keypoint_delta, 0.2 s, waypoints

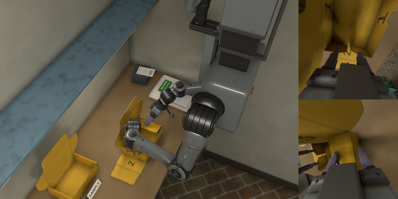R 25 1514 1199, -50 84 -19, 38 41 83, 60. L -59 1521 1001, -1 100 0, 91 1 -42, 58. Base. Camera 1603, 1 74 67, 100 -2 0

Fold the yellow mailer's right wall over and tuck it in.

R499507480504518534500493527 L502505499505500497496500500 B500500500
